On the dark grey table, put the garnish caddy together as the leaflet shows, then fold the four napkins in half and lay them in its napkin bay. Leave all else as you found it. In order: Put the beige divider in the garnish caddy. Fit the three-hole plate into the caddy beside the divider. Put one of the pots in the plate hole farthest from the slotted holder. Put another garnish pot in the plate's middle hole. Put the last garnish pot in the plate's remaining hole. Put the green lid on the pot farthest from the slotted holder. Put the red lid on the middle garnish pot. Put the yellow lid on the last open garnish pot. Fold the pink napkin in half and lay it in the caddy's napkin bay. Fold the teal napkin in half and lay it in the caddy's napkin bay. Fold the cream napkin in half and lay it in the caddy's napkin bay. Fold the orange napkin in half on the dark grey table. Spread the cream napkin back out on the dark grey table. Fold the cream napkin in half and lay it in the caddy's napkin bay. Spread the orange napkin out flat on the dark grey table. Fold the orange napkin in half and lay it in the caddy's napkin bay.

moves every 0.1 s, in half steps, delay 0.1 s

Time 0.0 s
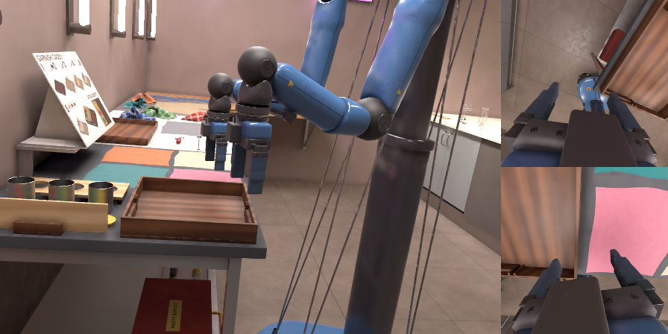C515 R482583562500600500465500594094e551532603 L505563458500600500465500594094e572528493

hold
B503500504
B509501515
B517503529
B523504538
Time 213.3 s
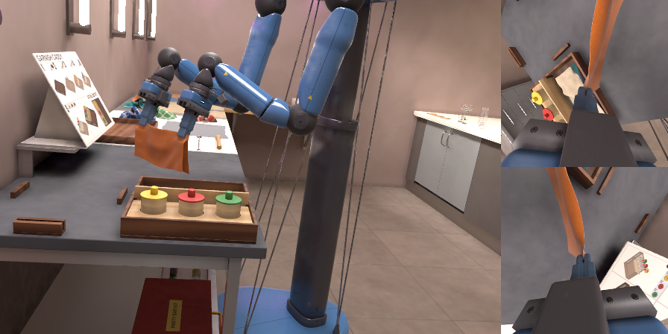C515 R422564592475592469444460427002e497542651 L459564564475591469555540573002e547544569

R533492440496476505500 L555494476496476505500
R533492440495476503500 L553494475495476503500
R531492439495476503500 L550494474497476502500
R528494438498478504500 L544494473498478504500
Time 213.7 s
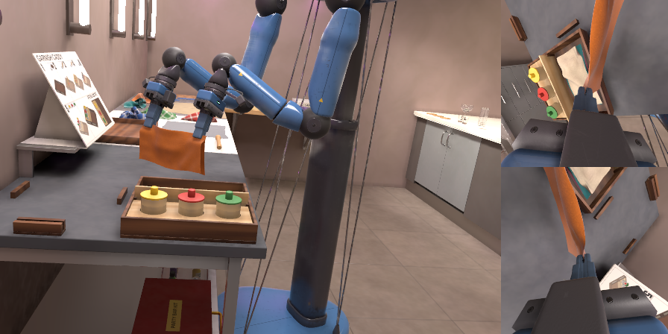C515 R429563579478590462460456420002e497542648 L472563558478590462540544581002e556545568

R525496438499480503500 L539496472499480503500
R522496437499480503500 L533498470499480503500
R520500436499480503500 L529500466499480503500
R515500437500482504500 L526500465501482502500
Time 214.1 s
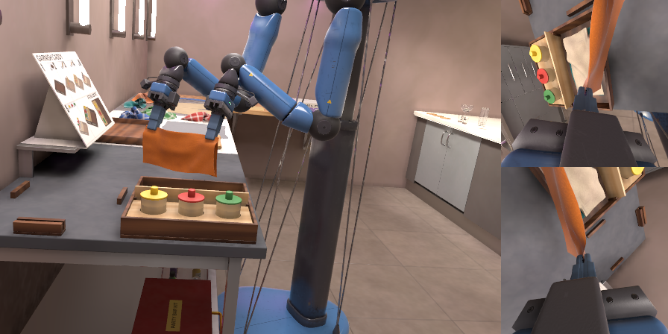C515 R435562565483589458474455414002e495540642 L480562551482589458525545586002e562545567

R515500437500484504500 L522500468502484503500
R516498438501484502500 L520500467500484504500
R515498440501484502500 L520500467499484503500
R515500440499484503500 L520502467501484502500
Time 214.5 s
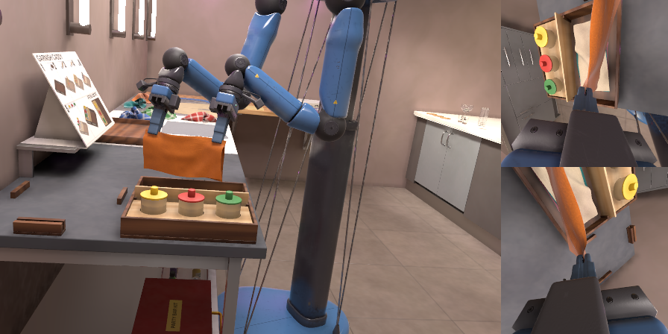C515 R438562550486589457486456411002e492536634 L485562544485589457513545589002e566545567

R515502440501484502500 L519502465501484502500
R516502441501486502500 L516502465500484500500
R517504443502486499500 L516506465502486499500
R516506446502486496500 L518506463502488496500
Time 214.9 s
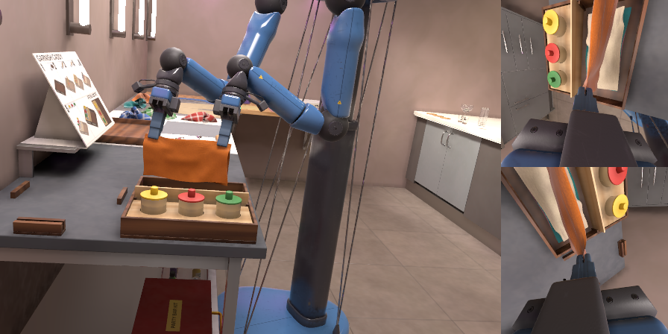C515 R441563537490590457497456410002e489532625 L489563536490590457502544590002e566545567

R516506446502488496500 L515506463502488496500
R515506448502490496500 L513508464502488496500
R515506451502490496500 L514508466502488496500
R514510454502490496500 L514510466502490496500
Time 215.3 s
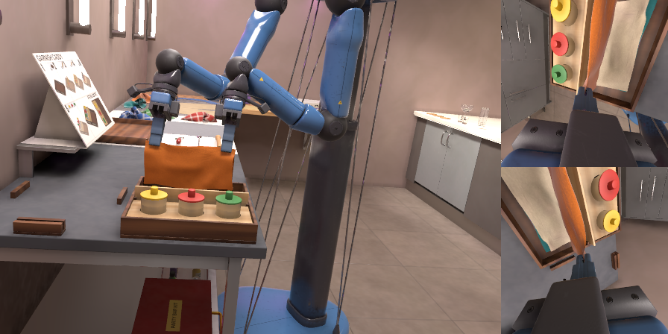C515 R445565525497591458504459409002e486525615 L492565528497591458495542591002e565545568

R513514459502492496500 L512516469504492495500
R512518467504492495500 L510518475504494495500
R509516476 L509516480504496495500
R505512485503498498500 L508514486502496496500
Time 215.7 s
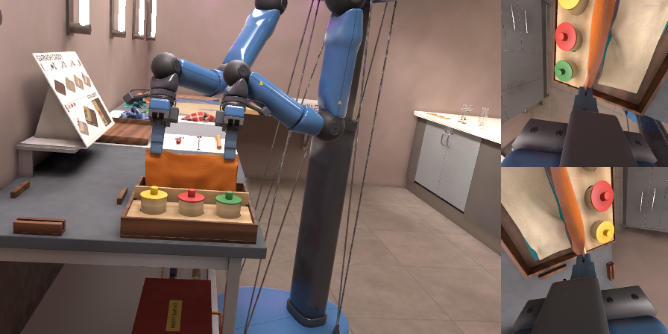C515 R447568516503592461509461408002e485519609 L494568521502592461491539592002e563545567

R504510491 L505510492
R503506493502498499500 L502506496
L501502497502500499500
hold
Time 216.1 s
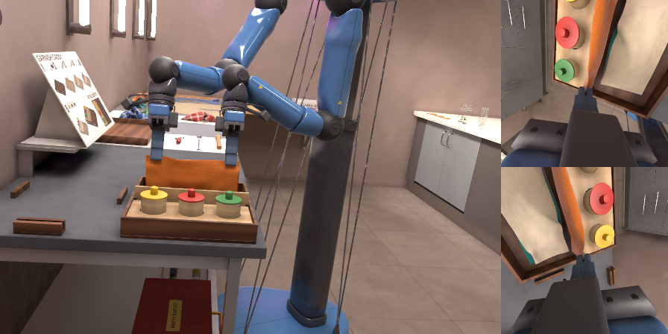C515 R448570514504593463509463408002e484517606 L495571519504592462490538592002e563545567

L500500500
hold
hold
hold
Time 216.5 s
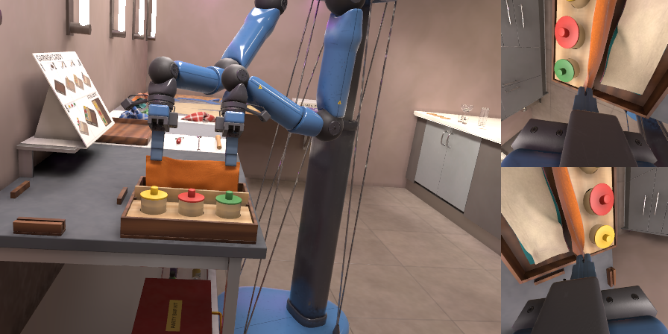C515 R448570514504593463509462408002e484517606 L495571519504593462490538592002e563545567

hold
R499504503 L499504505
R500510507 L496508509
R498516513 L496514512
R497520518 L496520516
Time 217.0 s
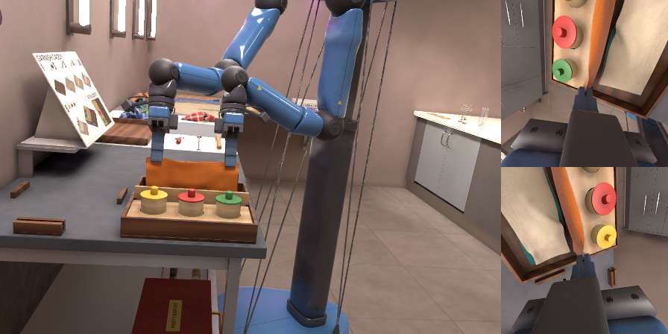C515 R448573516504593463509463408002e484518608 L495573521505593462490538592002e563545567

R496524524 L496524524501500502500
R496526528 L499526529
R497528530503500501500 L497526530503500501500
R497526530 L496526528
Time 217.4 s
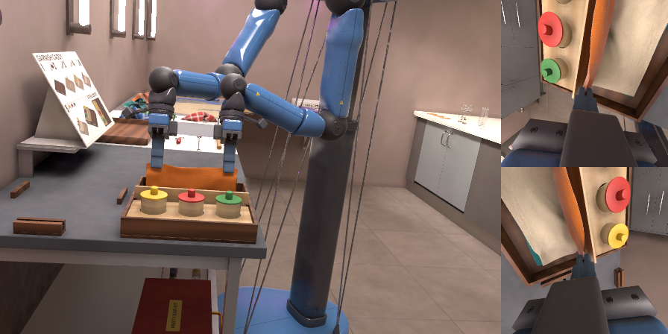C515 R447578521504593463509463408002e485522612 L494578527504593463490537592002e566545568

R497526530503500501500 L497528530503500501500
R496528528 L497528530503500501500
R496528528503500501500 L498526527503500501500
R499526529 L498526527503500501500
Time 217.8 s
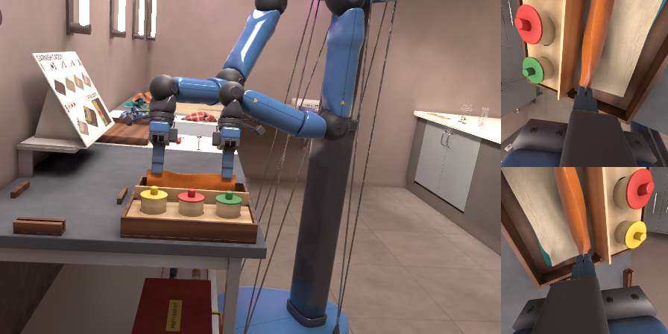C515 R446585528504594465509465407002e486526617 L493585533504593465490536593002e568545568

R499526529502500499500 L497526530503500501500
R496526528502500499500 L497528530503500501500
R496528528503500501500 L497526530503500501500
R497526530503500501500 L496526528503500501500
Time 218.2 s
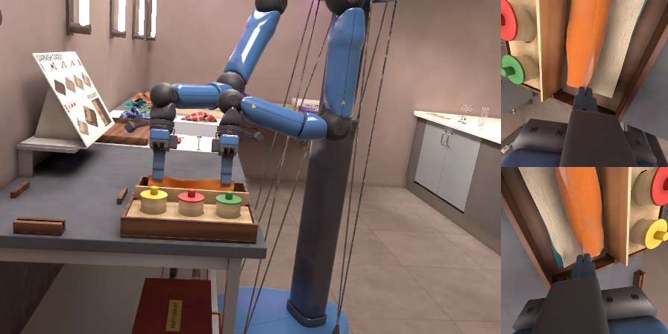C515 R446591534504594466509466406002e487529621 L493591539504594466490534593002e569544568

R499526529503500501500 L496526528503500501500
R498522524503500501500 L498524524504500500500
R498518520503500501500 L498518520
R498514515 L498514515503500501500
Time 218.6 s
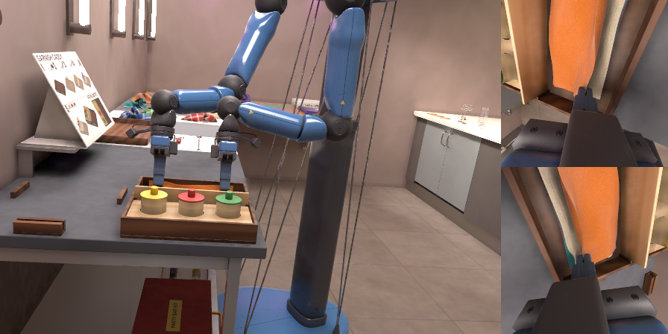C515 R445596540503595468509468406002e488531624 L492596545504595468490532594002e569544567

R499510510 L500508512
R500508507 L500506507
R500504504502500499500 L500504504
hold
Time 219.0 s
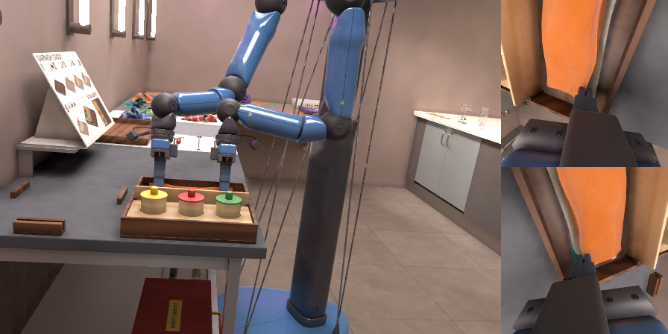C515 R445598541504595469509469406002e488532625 L492598547504595469490531594002e569544567

hold
hold
R500494496 L500494496
R501490490498500501500 L501490490
R502484485 L502484485498500501500
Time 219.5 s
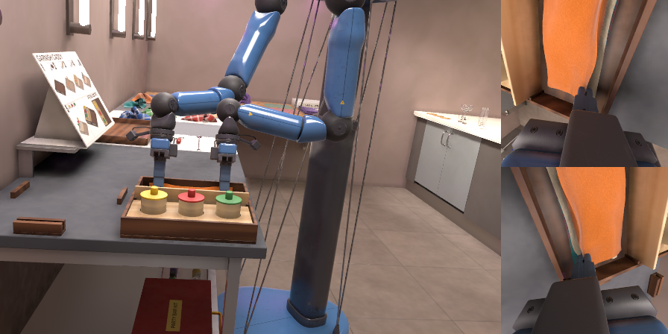C515 R445597540504595469509468406002e488531624 L492597546503595469490531594002e569544567

R502478480 L504480479497500499500
R502472473497500499500 L504474472497500499500
R505470469 L503470470497500499500
R505468469497500499500 L505466469497500499500
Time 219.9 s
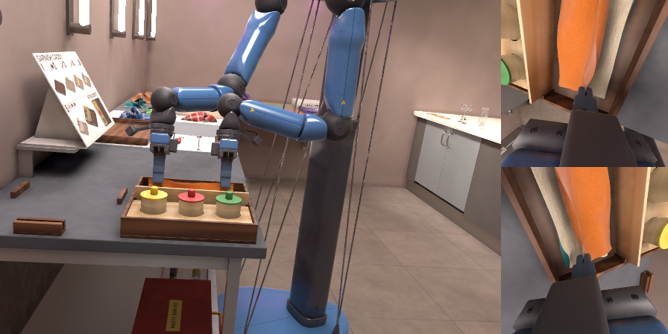C515 R446591535504594467509467406002e487529621 L492591540503594467490533594002e569544568

R504466467 L504466467497500499500
R504464467498500501500 L504464467
R505462469 L505462469498500501500
R504460472498500501500 L503460470
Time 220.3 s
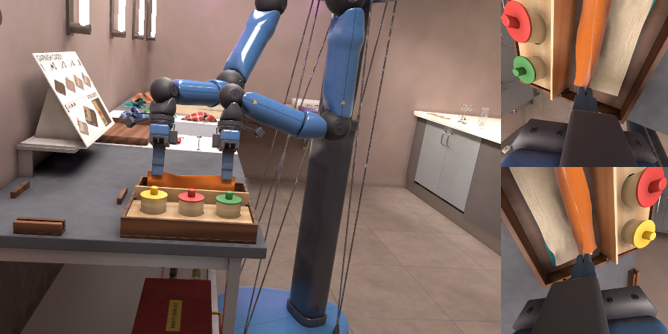C515 R447583528503594466509466406002e486526616 L493583533503594466490534594002e568545568

R502458473499500503500 L504458472497500502500
R501454478500502504500 L501454478499502505500
R501450486500502507500 L499452487500502507500
R497452502499504510500 L496452500499504510500
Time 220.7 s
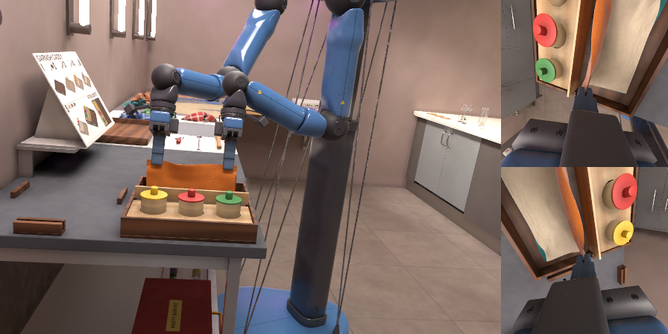C515 R447573523500594465510466407002e486523613 L493573528499594466490534593002e567545568

R492454521500506512500 L494454518500506512500
R489462540503508512500 L489462532500508512500
R485472552503510512500 L486470542502510511500
R482482558504510510500 L482480546506510510500
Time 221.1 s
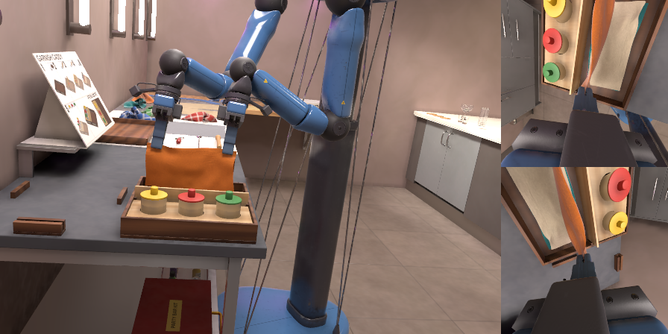C515 R444564530488594467507467406002e489528618 L491564534489593466493533594002e568545568

R478486560507510507500 L479486550508510509500
R478492563509510506500 L477492551507510507500
R478498563508510505500 L477498551508510505500
R476502564508510505500 L477500551508510505500
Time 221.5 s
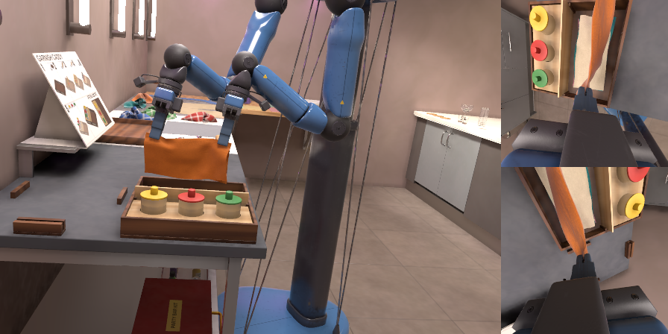C515 R439562544482594472501472404002e491532625 L486563545481594472498528596002e568545567

R479504565509508504500 L477502551508508505500
R480504564508508502500 L479504550507508503500
R480504559505506501500 L479506550505506501500
R481506554504504502500 L482506546505504501500
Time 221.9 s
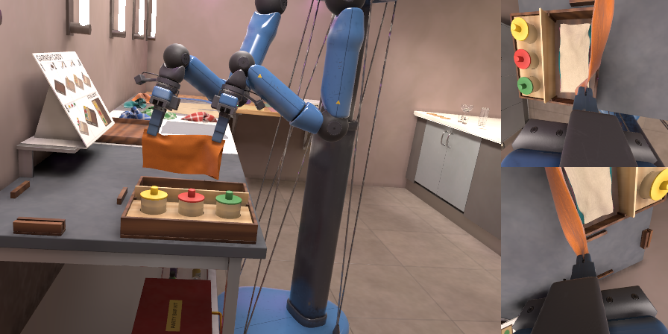C515 R435563558478595478496477403002e492536632 L482564557478595478503524597002e565545567

R485506544504504502500 L485504540503504501500
R489506535503504501500 L489504528503504501500
R491502524 L494504520503504501500
R494502518503502501500 L495502515
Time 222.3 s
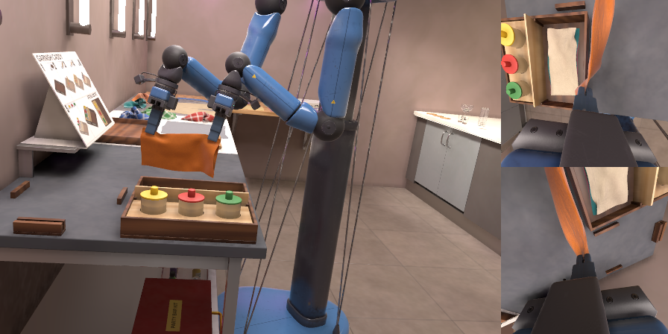C515 R432564567477595480494478403002e492537636 L479565564477595480506522597002e563545567

R497502511 L495500510
R499500505
L499500503
hold
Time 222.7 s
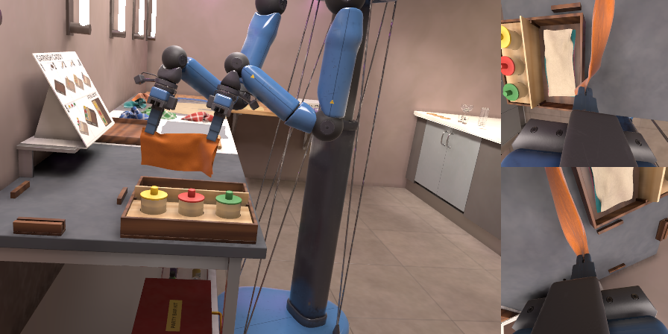C515 R431565568477595481493479402002e493538637 L478565565477595480506522597002e563545567

hold
hold
hold
hold
hold
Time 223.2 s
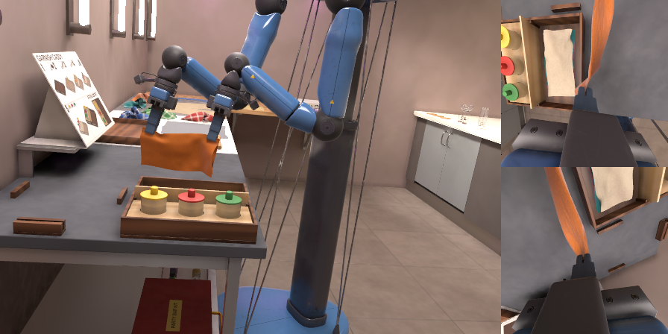C515 R432565568477595481493479402002e493538637 L478565565477595480506522597002e563545567

hold
R496504505 L498504504502500499500
R493512511501500497500 L492510510
R487520517502500496500 L486518516502500496500
R482524520502500496500 L484524519504500495500
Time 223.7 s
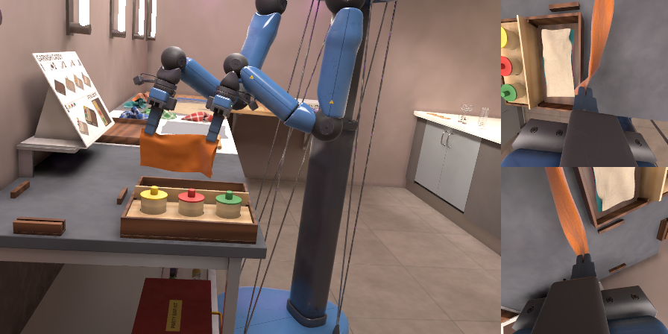C515 R430566570478596482493480402002e492538638 L477566567477596481506521598002e561545567

R481530523503500493500 L481530523503498493500
R481534523504498491500 L480534524503498493500
R484538517501498490500 L483538518503498489500
R487540510500498488500 L489538509502498487500
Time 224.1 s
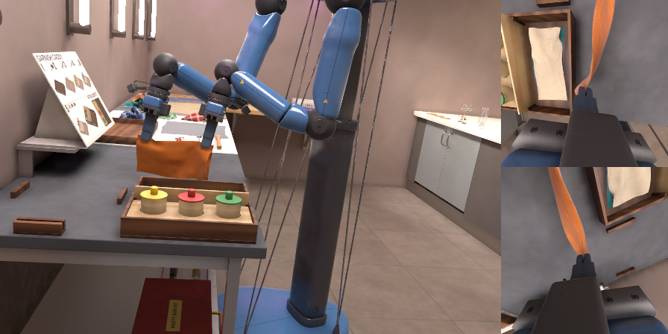C515 R426574575484597484493482402002e490538639 L473574572483597483506518598002e555545568

R492538510499498487500 L492536510499498487500
R495534515499498487500 L495534515499498487500
R497532523500498488500 L498532520500498488500
R498530524499498491500 L498530524500498493500
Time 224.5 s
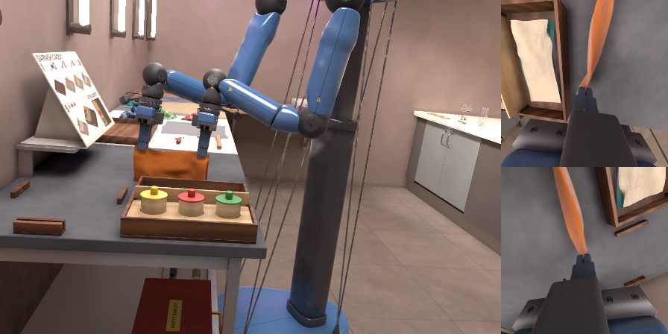C515 R424582577494598483493482402002e487537640 L471582574494598482506518598002e550544569

R500528526499498494500 L498528527501500495500
R499526529500498496500 L498528527500500496500
R496526528501500497500 L498528527501500497500
R498528527502500499500 L498528527
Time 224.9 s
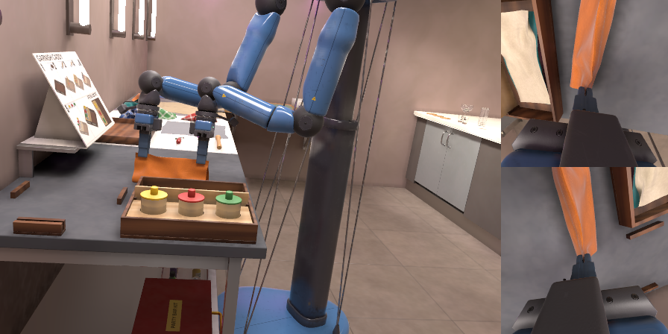C515 R424588583499598482493482402002e488538643 L471589580498598482507518598002e548544571

R498528527 L496528528502500499500
R496528528503500501500 L496526528
R496528528 L499526529503500501500
R499528529502500499500 L497526530504500500500
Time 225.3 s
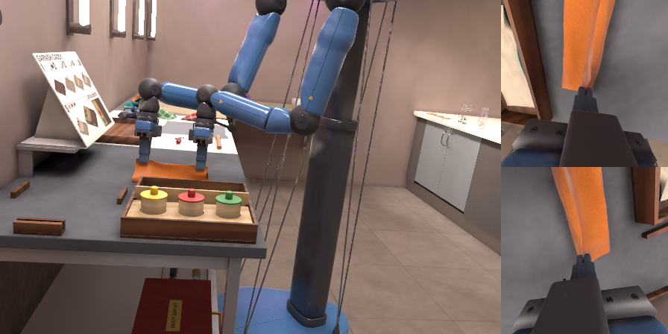C515 R423595589499599484493484402002e489539646 L470595586499599483507517598002e546543572

R499526529502500499500 L496526528
R497526530503500501500 L497526530503500501500
R497524530503500501500 L497524530
R498520527 L498520527503500501500
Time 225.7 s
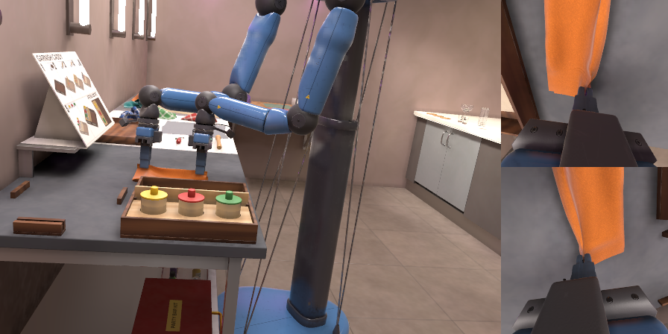C515 R423601596499599485493485401002e491540648 L469601593499599485506515599002e544543574

R497514523 L497514523
R499508517 L498508515
R499506510 L502510511
R499504505 L501508506
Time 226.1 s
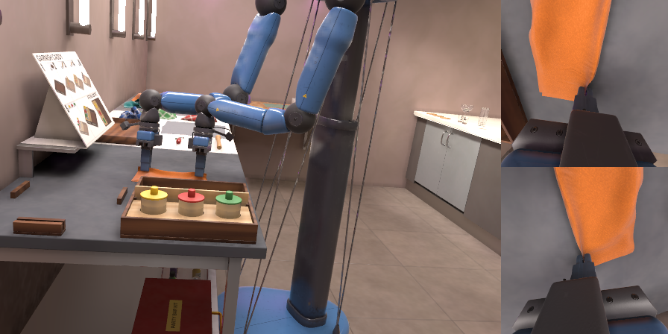C515 R422604601499599485493485401002e491541650 L468604598499599486506514599002e543542575

L499502503
R501500502
hold
hold
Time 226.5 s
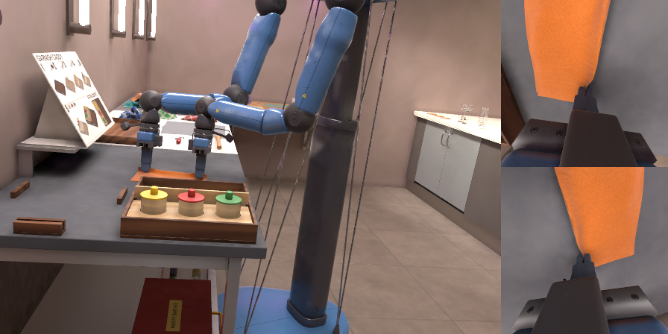C515 R422605601499599485493485401002e492541650 L468605598499599486506514599002e543542575

R500498500500500500516 L502500499500500500516
hold
hold
hold
R500500500
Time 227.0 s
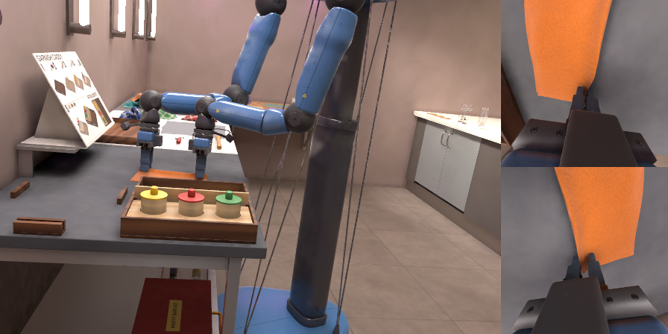C515 R422604601499599485493485401018e492541650 L469605598499599486506514599018e543542575

hold
hold
hold
R501494502 L499494503
R499488503 L499488503
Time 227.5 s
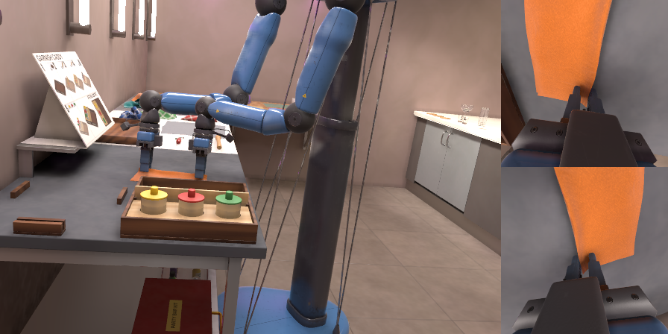C515 R422604601499599485493485401018e492541650 L469604598499599486506514599018e543542575

R499480505 L500480504
R500472504502500499500 L501472506
R499462503 L502462503502500499500
R497456499504498500500 L501454502504498500500
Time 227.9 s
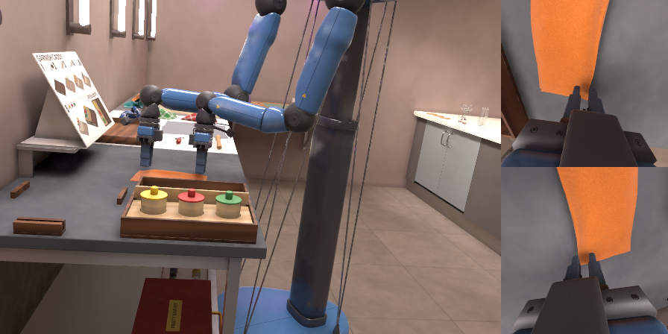C515 R422598602499599486493486401018e492541650 L469598599499599486506514599018e543542575

R496460498 L503458501
R498466497503498501500 L503468498502498499500
R499476498 L502476499502498499500
R499484498502500499500 L500482500
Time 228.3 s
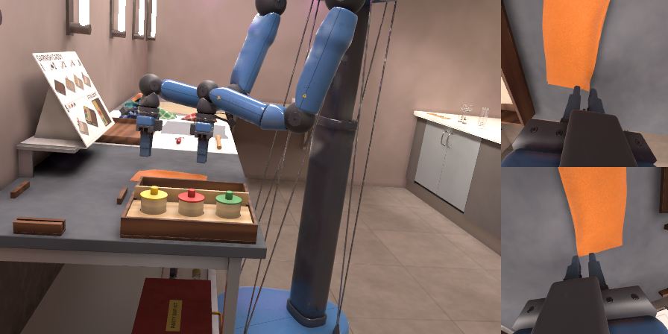C515 R421590602499599488495488401018e490540649 L469590599499599489505511599018e543542575

R501490497
hold
R500500500
hold
B500501501
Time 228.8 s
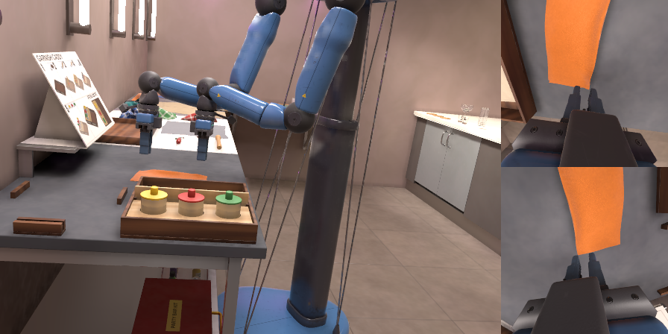C515 R421589602500599489494489401018e490540649 L469589599499599489505511599018e542542575

B503509504
B509523509
L503500493503500501500 B514536513
B517543516
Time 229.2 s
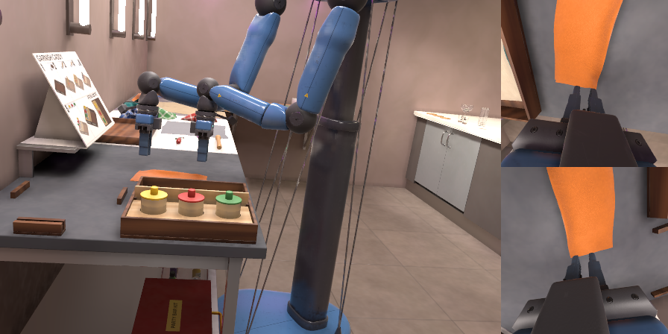C515 R423589590500599488497488401018e490540638 L471589589500599488502512599018e545542565

B516543516
B513535514
B508520508
hold
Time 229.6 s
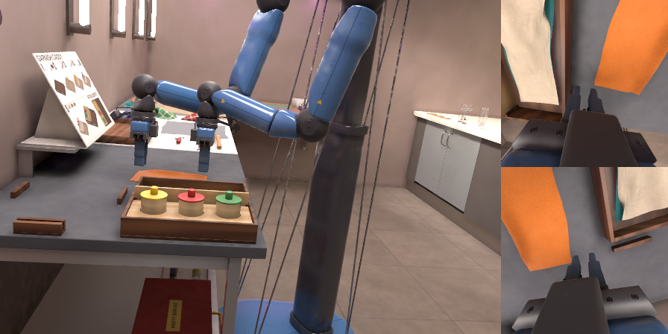C515 R426589564500600490501490400018e491540618 L474590565500600491498509600018e549542548

hold
hold
hold
hold
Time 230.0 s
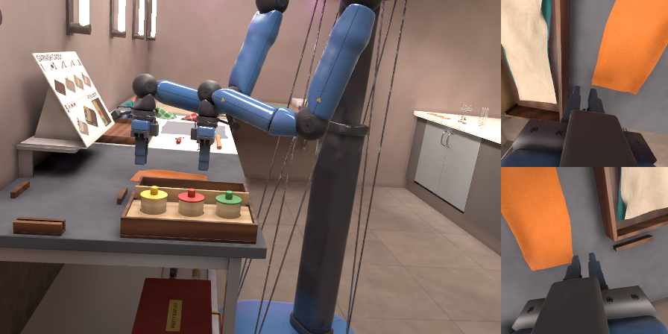C515 R425589569501599488501488401018e491540619 L473589570500599489498511599018e549542549

L503500489
hold
hold
hold
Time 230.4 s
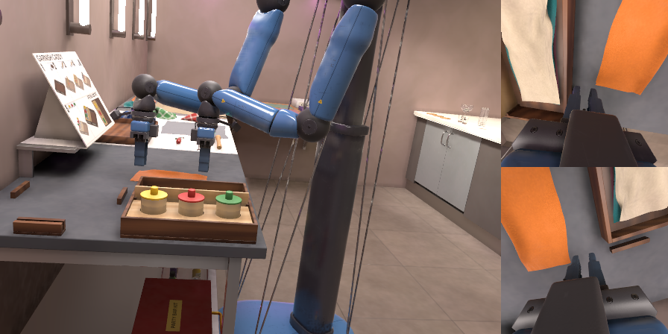C515 R426589566500599489501489401018e491540619 L474589567500599490498510599018e549542548

hold
R505496490500500500514 L508496490500500500514 B500500500
R515492474503498501500 L516492476503498501500
R523486460 L527488464
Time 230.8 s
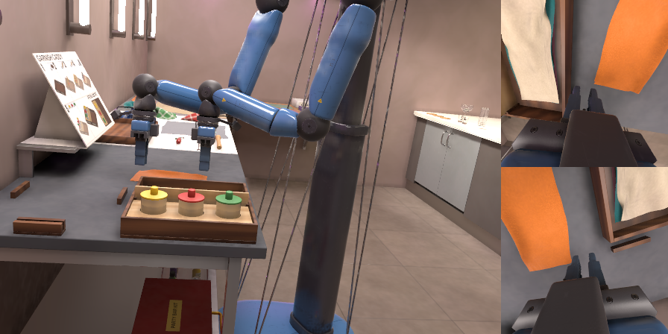C515 R427589565500599489501489401020e491540618 L475588566500599490498510599025e551543548

R527484453504498500500 L535486458504498500500
R531484443504498500500 L540486447504498500500
R532488434504498500500 L540488438504496500500
R528494427504496500500 L534496432504496500500
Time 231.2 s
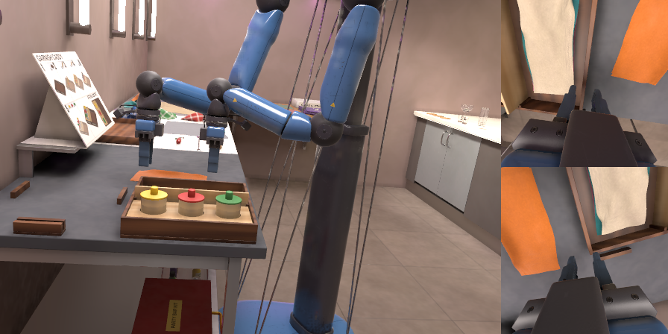C515 R434585552500600493503493400032e490538611 L484585554500600494496506600032e560544543

R521502424505496501500 L530504430504498500500
R518504426505498501500 L526506431504498500500
R518506430504498500500 L522506433504498500500
R517510436504498500500 L520510441504498500500
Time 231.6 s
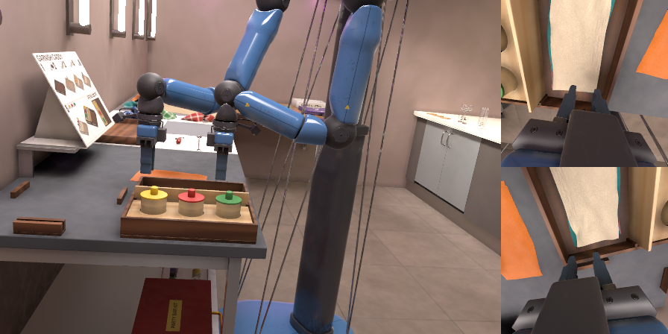C515 R438586536500600497505497400032e487533600 L489586539500600498494502600032e568545542

R514516442503498501500 L518518449503498501500
R511524460502498499500 L513526464
R506530480 L506532480500498500500
R501528490 L503528489
